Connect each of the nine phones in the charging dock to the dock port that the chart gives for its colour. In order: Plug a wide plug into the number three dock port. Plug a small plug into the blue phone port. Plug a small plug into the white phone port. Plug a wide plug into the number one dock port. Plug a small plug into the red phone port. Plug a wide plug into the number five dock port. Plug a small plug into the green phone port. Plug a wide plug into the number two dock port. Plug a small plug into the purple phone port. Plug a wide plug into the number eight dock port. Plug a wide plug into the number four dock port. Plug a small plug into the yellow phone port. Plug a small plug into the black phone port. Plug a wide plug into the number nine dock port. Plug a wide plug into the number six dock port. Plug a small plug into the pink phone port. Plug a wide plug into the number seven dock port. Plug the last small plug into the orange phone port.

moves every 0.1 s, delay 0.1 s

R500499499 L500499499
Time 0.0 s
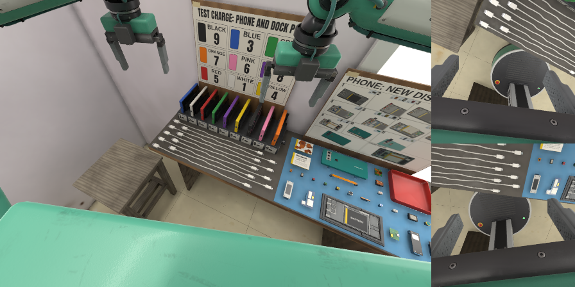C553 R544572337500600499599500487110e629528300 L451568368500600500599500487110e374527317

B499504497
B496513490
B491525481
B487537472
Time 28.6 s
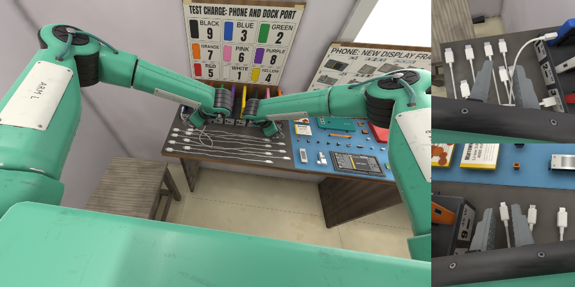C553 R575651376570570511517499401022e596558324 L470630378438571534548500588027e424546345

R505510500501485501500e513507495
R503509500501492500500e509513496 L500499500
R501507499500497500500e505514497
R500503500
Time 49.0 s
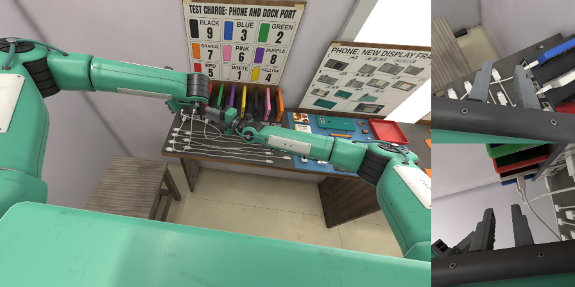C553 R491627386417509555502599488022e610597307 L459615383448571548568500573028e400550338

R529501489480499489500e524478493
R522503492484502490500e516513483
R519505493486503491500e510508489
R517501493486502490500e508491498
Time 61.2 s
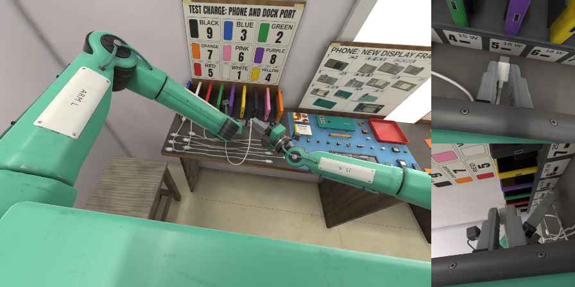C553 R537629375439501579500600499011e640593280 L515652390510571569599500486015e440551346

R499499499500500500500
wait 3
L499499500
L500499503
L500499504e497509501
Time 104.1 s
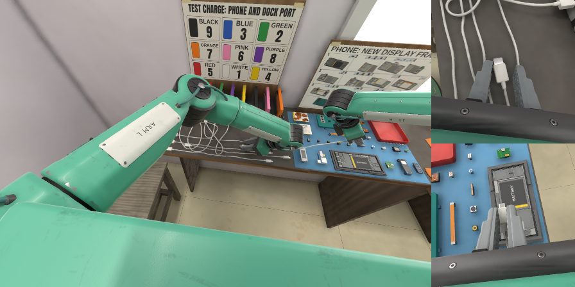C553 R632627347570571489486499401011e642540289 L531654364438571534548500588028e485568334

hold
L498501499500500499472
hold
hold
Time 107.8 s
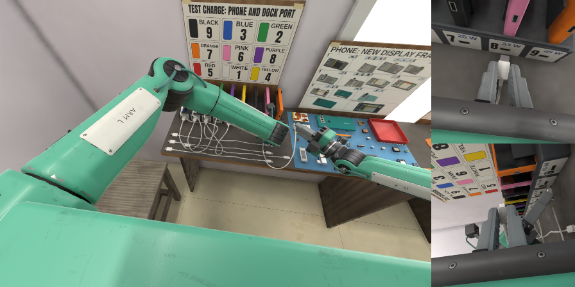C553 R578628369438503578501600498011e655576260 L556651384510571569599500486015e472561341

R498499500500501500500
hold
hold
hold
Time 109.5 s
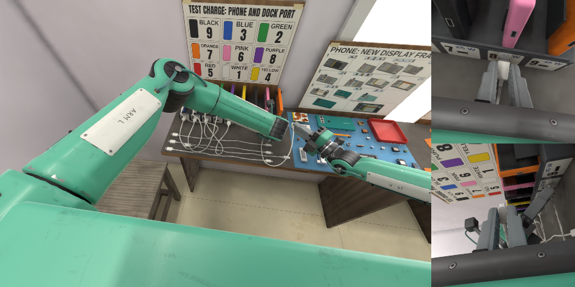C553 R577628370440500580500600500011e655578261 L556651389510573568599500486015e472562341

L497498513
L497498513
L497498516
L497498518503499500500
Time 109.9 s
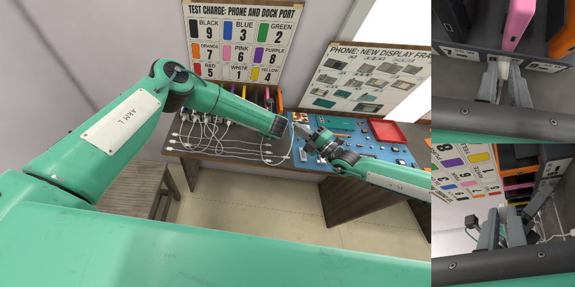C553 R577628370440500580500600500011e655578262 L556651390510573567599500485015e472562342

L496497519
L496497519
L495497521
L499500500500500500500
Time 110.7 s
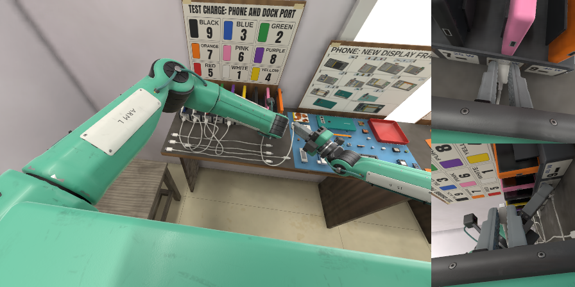C553 R577628370440501580500600500011e655578261 L557651390510574567599500485015e472562341

hold
L499499499
hold
hold
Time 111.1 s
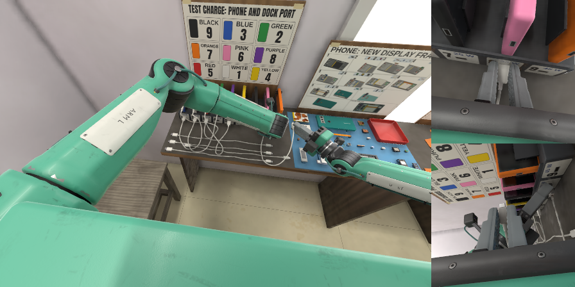C553 R577628369440501580500600500011e655578261 L556651390510574567599500486015e472562341

hold
L499499499500500500510
hold
hold
L499499500
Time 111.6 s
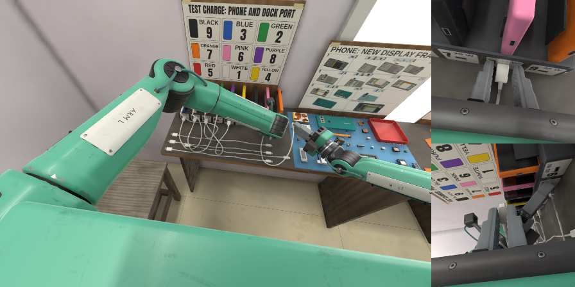C553 R577628369440501580500600500011e655578260 L556651390510574567599500486025e472562341

L499498499
L498494495
L497488489
L496477480
L494466473
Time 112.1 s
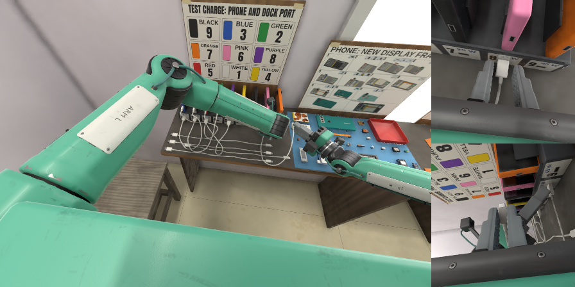C553 R577628369440501580500600500011e655577260 L556648387510574567599500486025e471560341

L488461471500498500500
L480462473500495500500
L466470482500489500500
L452478492501483500500
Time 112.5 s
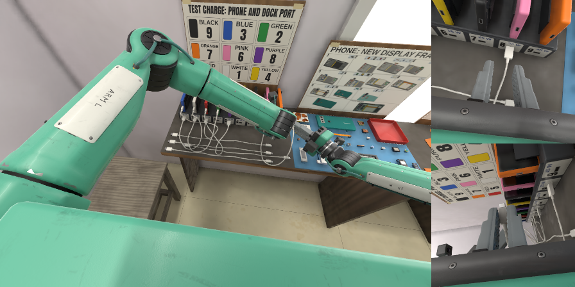C553 R577628369440500580500600500011e655578261 L550632375506574567600500491025e465548343

L443485499501479501500
L438488502500477501500
L436490503500477500500
L435490504501476500500
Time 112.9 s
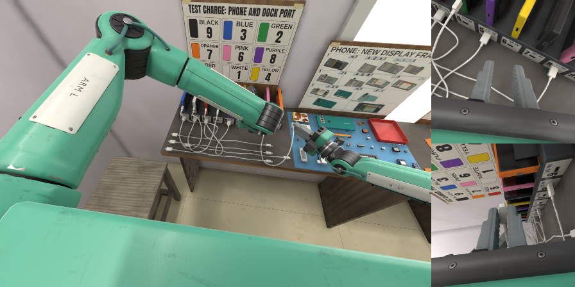C553 R577628369440501580500600500011e655578261 L525626375485573567598500522025e454541345

L435490504501476501500
L435490504501476501500
R498499499 L435490504501476501500
R494499500 L435490504500476501500
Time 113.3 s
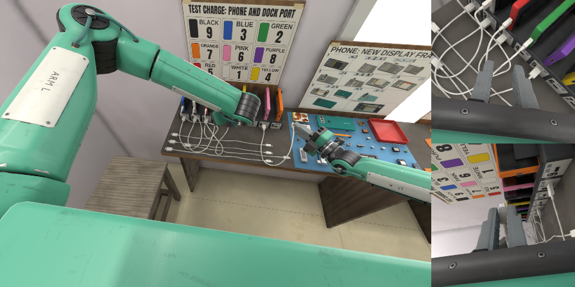C553 R577628369440501580500600500011e655577260 L498622377463572559584500554025e438539345

R482499503 L436490503500476501500
R468500507 L435490503501476501500
R454501511 L437490503501477500500
R444502514e478527530 L441491503500479500500
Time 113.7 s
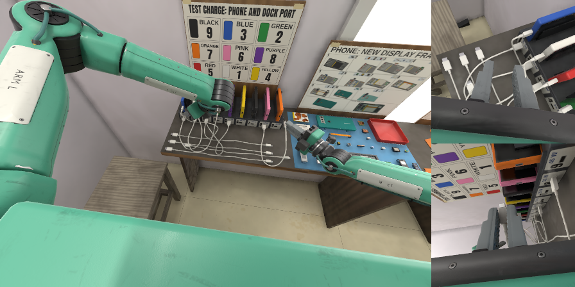C553 R568629372440501580501600500011e653581264 L470618378444571542560500580025e421537344

R439502515e473527534 L453492503500483501500
R438502515e469527535 L466494502501487501500
R440502515e467524535 L482497500501493500500
R440502515e464521537 L493498499
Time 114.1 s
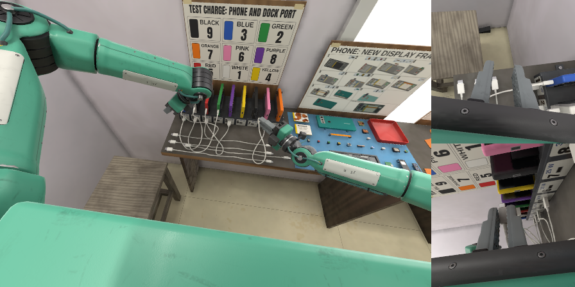C553 R542630379439500580500600500011e643593277 L453615380436571529540499592025e408536340

R445504515e463517535
R455506515e465514529
R468509515e471511521
R481511513
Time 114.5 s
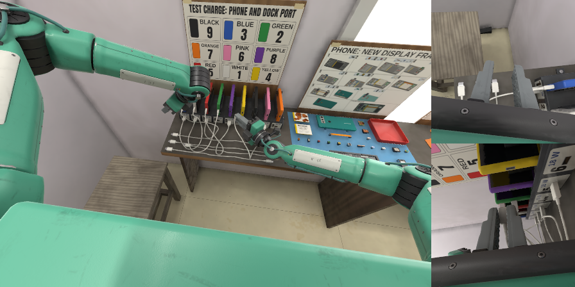C553 R520633386439500580501600500011e627600291 L452615379436571528540499592025e407536339

R491509510
R497506506
R499503502
hold
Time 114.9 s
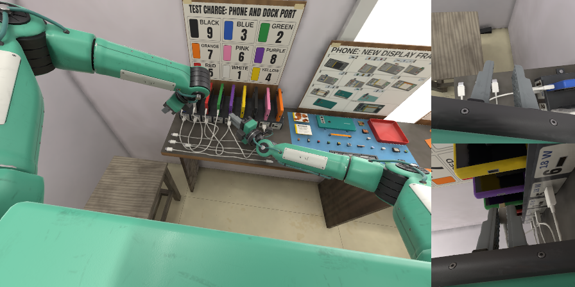C553 R516637390439501580501600500011e620603295 L452615379436571529540499592025e407536339

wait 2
R500498501
R500498504500500501500
R500498505
R501498503
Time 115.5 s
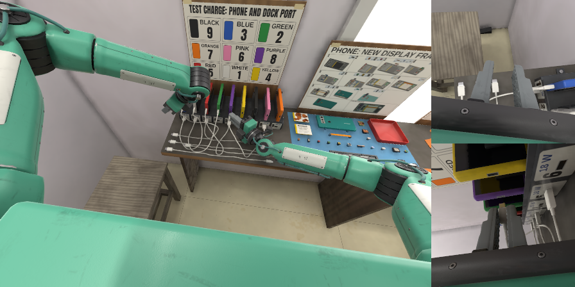C553 R516637391439500580500600500011e620604295 L452615379436571529540499592025e407536339

R501498503
R500499503
R500499503
R501498503
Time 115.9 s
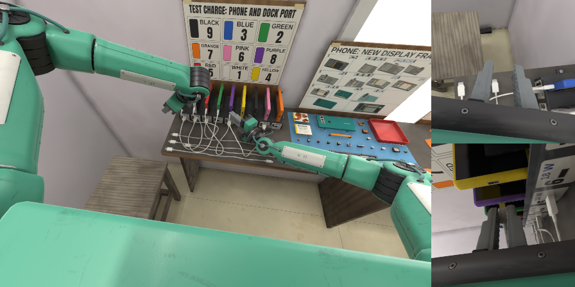C553 R516637393439500580500600500011e619604296 L452615379436571529540499592025e407536339

R501498505
R502498506
R503498507
R504498509
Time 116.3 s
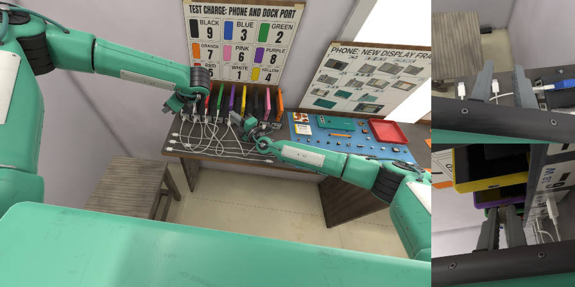C553 R517637394439500579500600499011e619604297 L452615380436571529540499592025e407536340

R504497511
R505497512
R505497511
R506497514
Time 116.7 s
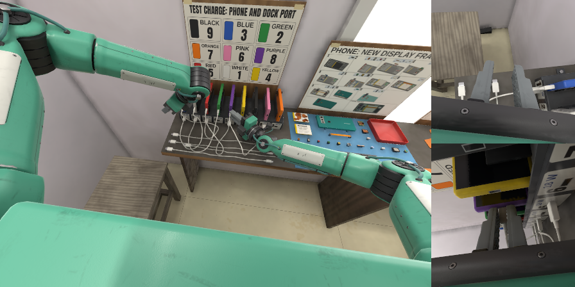C553 R517637396438500578500600499011e619603298 L452615380436571529540499592025e407536340

R507497516
R508497518
R500501501500500500500
hold
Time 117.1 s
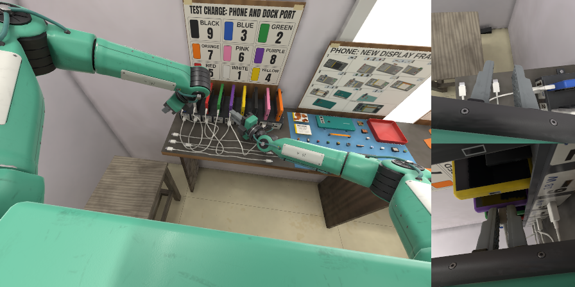C553 R517637397436501577500600499011e619603299 L452615380436571529540499592025e407536341

hold
hold
hold
hold
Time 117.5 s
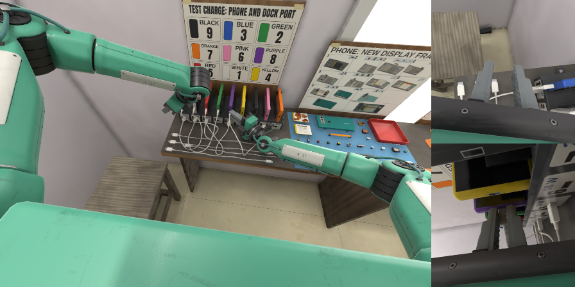C553 R517637395436500577499600500011e618603297 L452615380436571529540499592025e407536340

R500499499500500500500
hold
hold
hold
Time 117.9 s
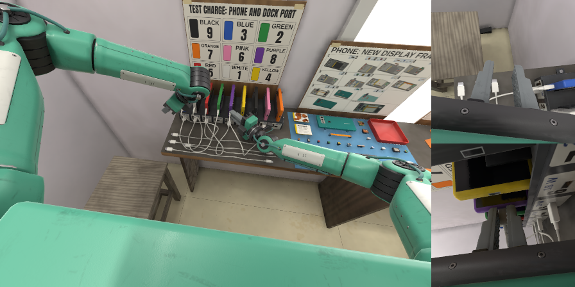C553 R517637395437500577499600500011e619603297 L452615380436571529540499592025e407536339

R500499499500500500511
R500500499
hold
R500499499499500499500
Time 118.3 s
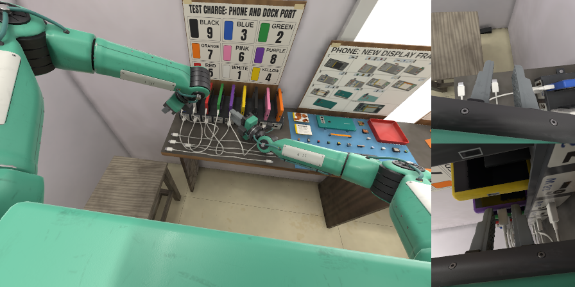C553 R517637395437500577499600500022e619603297 L452615379436571529540499592025e407536339

hold
R502499496
R505499492
R510497486500498499500
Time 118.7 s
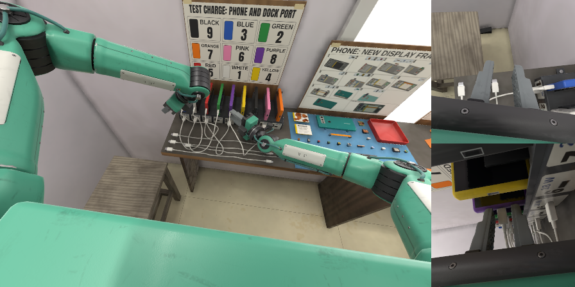C553 R518637394437501577500600499022e619603296 L452615379436571529540499592025e407536339

R513493482498495498500
R513489482496491496500
R511486484494487494500
R510484486491488492500
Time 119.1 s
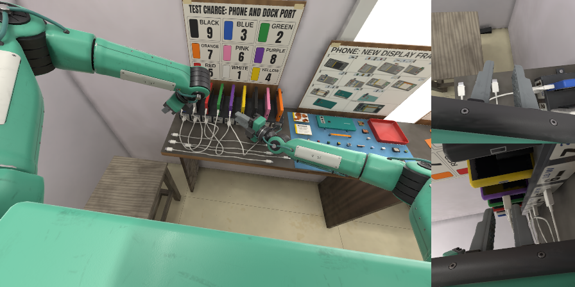C553 R523634388429507570505600495022e627598293 L452615379436571529540499592025e406536339

R509482486487491492500
R509484486483495492500
R510486486479499490500e513487491
R511490485475503488500e509499490
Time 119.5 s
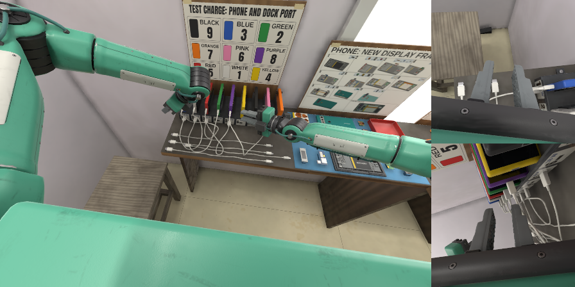C553 R528628382424530558519595475022e635580294 L452615379436571529540499592025e407536339

R514496485473507485500
R516501487473509481500
R518508487472511477500
R518511488475512473500 L499501499500499500500
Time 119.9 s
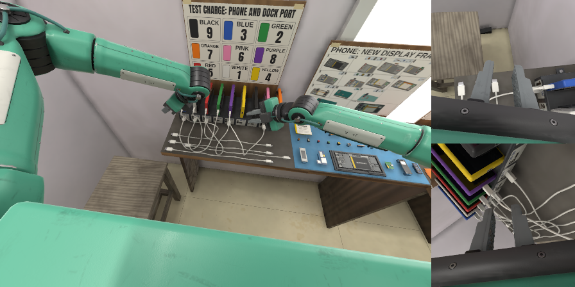C553 R535627377443568546535570438022e638575293 L452615380436571529540499592025e406536339

R518510488478512469500e473468534 L499502498500498500500
R519510487482514466500 L500510498500495500500
R518510487486516464500 L501519498500490500500
R519510487489518463500 L502528499500486500500
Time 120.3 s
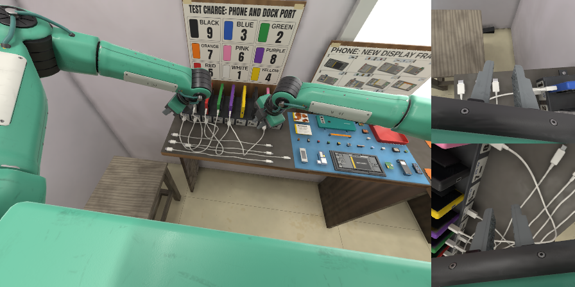C553 R544632372490596528542529414022e628562305 L452618379434571525534499594025e408537340

R519510487492520463500 L503533499500485500500
R519510487495524465500 L503533499500489500500
R519510486496527468500 L502530498500493500500
R517512487497526473500e452502520 L501527498
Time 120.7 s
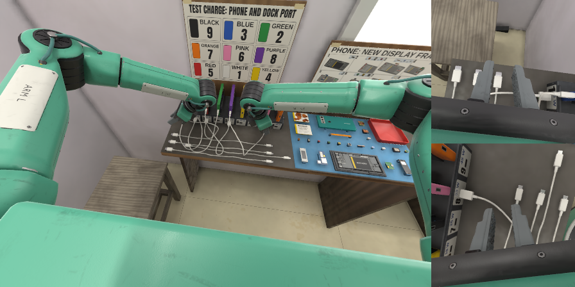C553 R553636367547587511519503402022e608557319 L453632379430571512516500599025e414548343

R514516489498523479500e456498516 L500526499
R510519492499517486500e466502511 L500525499
R505523495500510493500e478510506 L500524499500500499500
R502520498500504498500e487512503 L501518499
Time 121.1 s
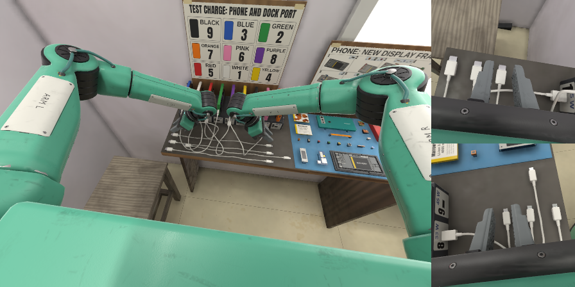C553 R559643364570571491489499401022e591557326 L453644379430571510515500599025e418555344

R501514498 L501512499
R501508498 L500506499
R500503499 L500501499
hold
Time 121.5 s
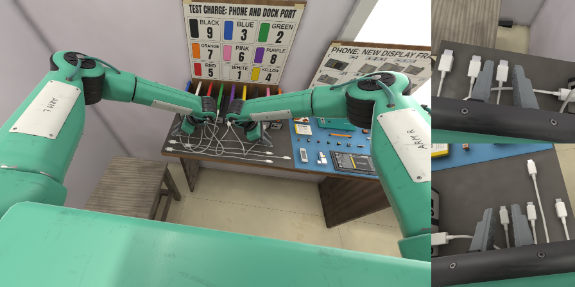C553 R559649363570570490487499401022e587561326 L453649379431571510514500599025e418559344

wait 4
R501499499 L501499499
hold
L501498498
hold
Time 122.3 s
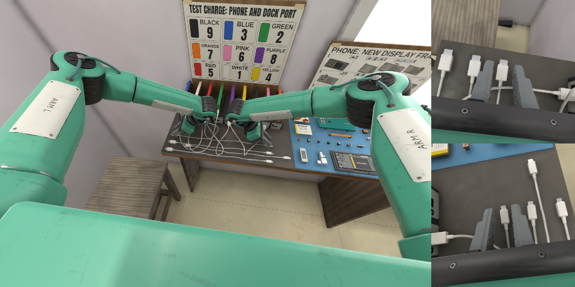C553 R559649363570571490487499401022e588561326 L454649379431571510515500599025e419559344

hold
R503504499 L498504502
R505509499 L495509504500501500500
R504511499501500500500 L496511503
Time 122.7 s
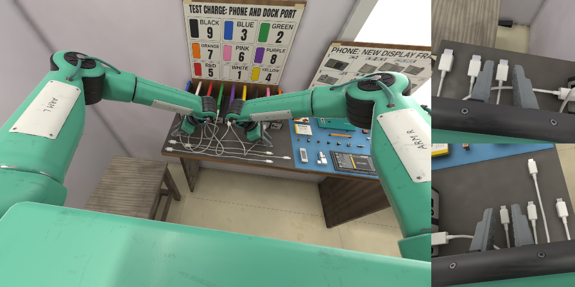C553 R559650363570571490487499401022e588561326 L453650379431571511515500599025e419560344

R502511498 L498510502
R500508498 L499508500
R500505499 L500506499
hold
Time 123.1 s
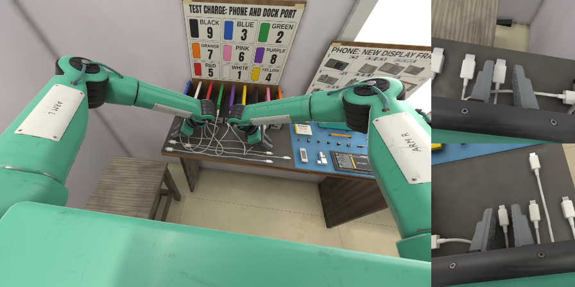C553 R560655363570571490487500401022e588564326 L452655380431571511515500599025e419562344

L500500499
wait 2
L501499498
L502498497
L502499497
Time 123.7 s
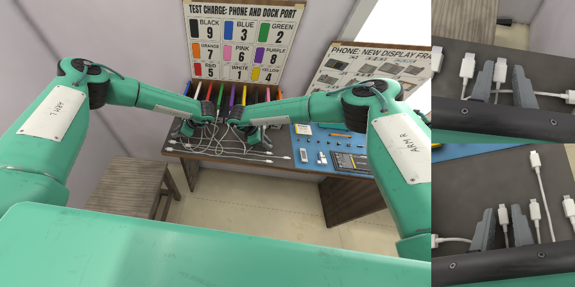C553 R560655363570571491487500401022e587565326 L452655380431571511515500599025e419563344

L501499497
hold
hold
hold
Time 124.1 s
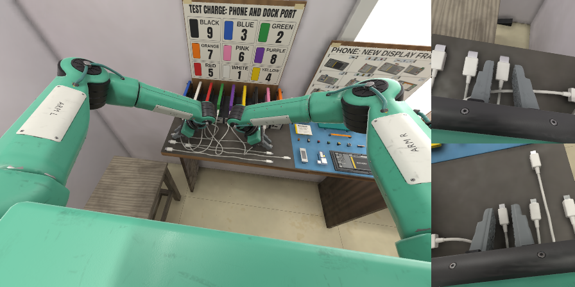C553 R560655363570571491487500401022e587565326 L452655379431571511515500599025e419563344

R500499499500500500478 L500499499500500501475
hold
hold
hold
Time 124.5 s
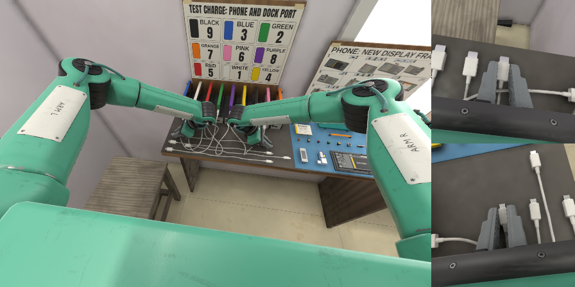C553 R560655363570571491487500401011e587565326 L452655380430571511515500599015e420563344

R500498499 L501497499
R499494498 L501494498500501500500
R496490496499498503500 L502489493500504500500
R493486492497495508500 L503483484500508500500
R490484488495490515500 L504479475500514500500
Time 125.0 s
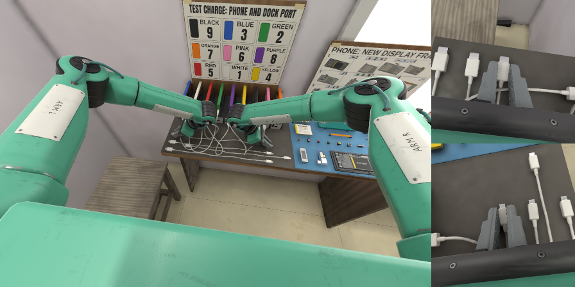C553 R559653362569572491488499401011e588563326 L453653378431571513518500598015e419561344

R488485485494486522500 L504476467500520500500
R486486483494484527500 L505476461500524500500
R485487482495481529500 L506476459500527500500
R484487482497479530500 L512476464500527501500
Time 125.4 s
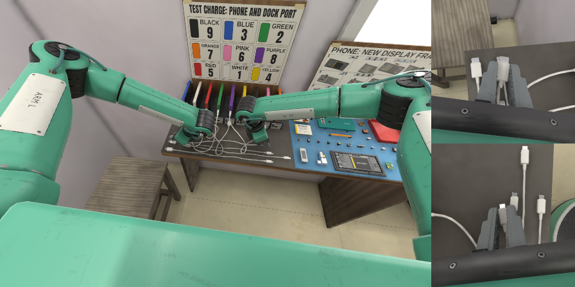C553 R554647357545589496510490401011e604557321 L455644365438571532545500589015e412552343

R484488482500478530500 L521475471500527501500
R485488482503476530500 L531476485500527501500
R485488481506475529500 L538479503500527500500e518477501
R485488484509475529500 L540483521500528500500
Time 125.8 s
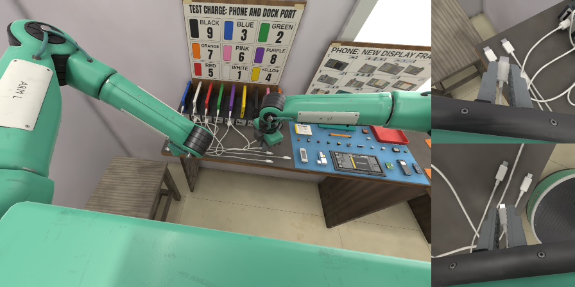C553 R547642349503600503545502410011e625557309 L464633354456571555578500563015e413543342

R486489490512476528500 L537488535500527500500
R486490499515477527500e528517466 L535492545500527500500
R488492509516480525500 L534494549500528500500
R490493517518484523500 L532496548500527499500
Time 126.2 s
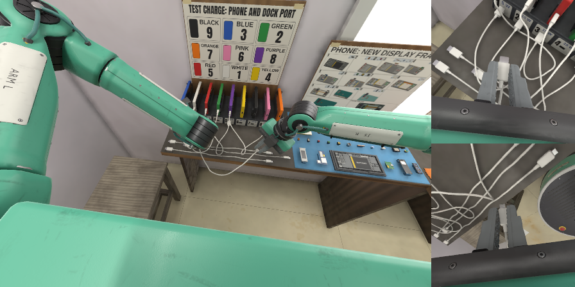C553 R540637345459590513565539435011e640564293 L480628368481571568596501526015e416534342

R491494522520488521500 L528500543500524499500e491506499
R491494524520494520500 L522508535500519499500e490518501
R491494524520499519500 L513519525500512499500e498525504
R491493524520504517500 L506528516500506500500
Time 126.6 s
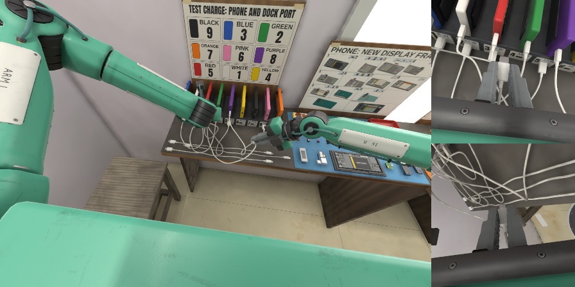C553 R536634355429566525556574463011e645574284 L493629386506571570600501491015e414535342

R491493524518509517500 L502534510
R491494523517514517500 L503535506
R490494524516518517500 L506529503
R489492522515520517500e487500521 L509522502
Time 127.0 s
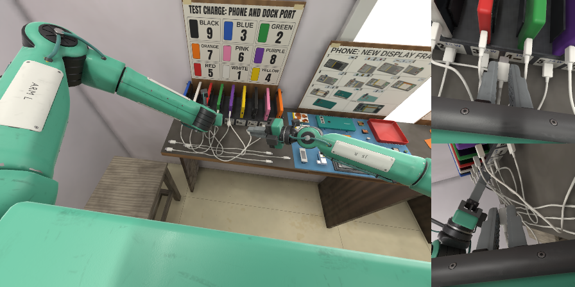C553 R532632366420536549530593481011e643588278 L495643392510571569599501485015e417547344

R490492520514521516500e483504523 L512516501
R493494517511519512500 L512510499
R495496511508514508500 L509505499
R497497506505508505500 L506502498
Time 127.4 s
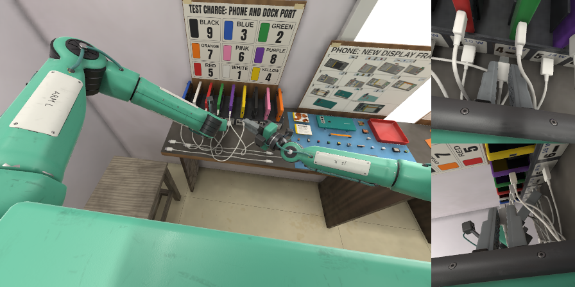C553 R529629375434507575505600495011e637591285 L500651392510571569599501485015e423553345

hold
R499499499500501500500
hold
R499499499500500500500
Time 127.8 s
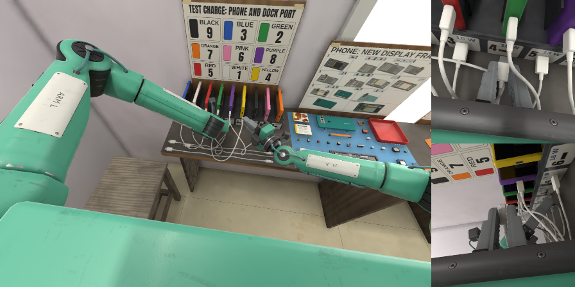C553 R528629377440501580500600499011e635595286 L502651392510571569599501485015e424554345

hold
hold
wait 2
R498498499 L498499500
hold
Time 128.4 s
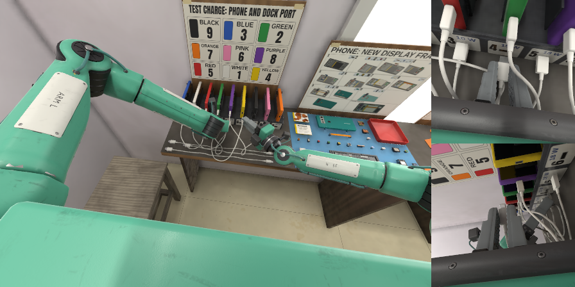C553 R528629377440501580500600499011e635595286 L502651392510571569599501485015e424554345

hold
hold
L499500500500500499500
L499500501
L500500503
